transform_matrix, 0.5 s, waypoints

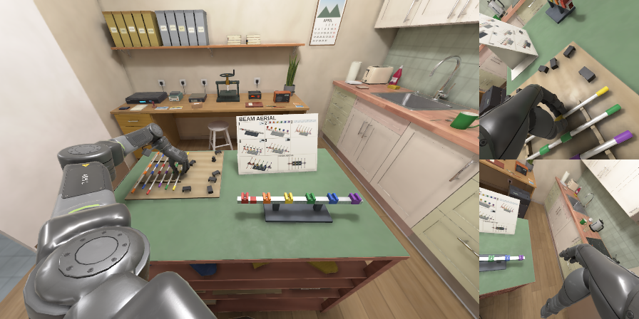R 444 -129 520, 0 0 -100, 100 0 0, 96, tips 15 -12 123, 21 106 124, 4 106 125, -13 107 122, -28 104 102. L 350 660 31, -9 11 -99, -62 77 14, 7, tips 15 -36 124, 24 -56 125, 7 -58 125, -10 -40 63, -21 -39 57. Base. Head 38 36. Camera 74 57 556, 62 50 -61, 62 -79 -2
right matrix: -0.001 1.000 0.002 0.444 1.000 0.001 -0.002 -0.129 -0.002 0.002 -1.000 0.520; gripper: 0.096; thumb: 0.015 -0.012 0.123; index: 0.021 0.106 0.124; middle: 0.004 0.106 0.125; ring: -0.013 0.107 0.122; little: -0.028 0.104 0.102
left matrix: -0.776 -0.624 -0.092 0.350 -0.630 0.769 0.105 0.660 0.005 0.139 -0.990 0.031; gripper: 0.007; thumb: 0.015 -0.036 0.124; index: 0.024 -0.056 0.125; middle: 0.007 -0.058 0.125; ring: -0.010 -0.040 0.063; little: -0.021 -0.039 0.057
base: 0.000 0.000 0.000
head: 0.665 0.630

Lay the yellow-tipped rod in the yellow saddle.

right matrix: -0.001 1.000 0.002 0.444 1.000 0.001 -0.002 -0.129 -0.002 0.001 -1.000 0.520
left matrix: -0.776 -0.620 -0.116 0.350 -0.631 0.767 0.120 0.659 0.015 0.166 -0.986 0.073; gripper: 0.000; thumb: 0.017 -0.050 0.120; index: 0.022 -0.049 0.123; middle: 0.006 -0.051 0.122; ring: -0.010 -0.040 0.058; little: -0.021 -0.040 0.053
